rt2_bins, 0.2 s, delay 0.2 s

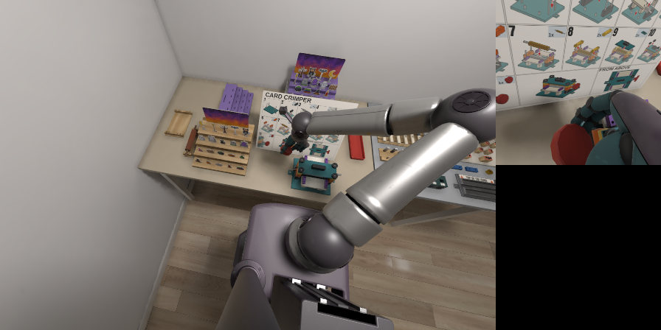R 447 74 158, -25 34 -91, 69 -60 -41, 49, tips 15 15 124, 24 79 125, 6 79 125, -10 43 56, -22 42 51. Base. Camera 3 165 880, 42 8 -90, 19 -98 0

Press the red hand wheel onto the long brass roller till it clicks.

0 125 99 140 151 137 116 165 128 128 128 128 128 128 128 128 128 128 128 128 128 128 128 128 128 128
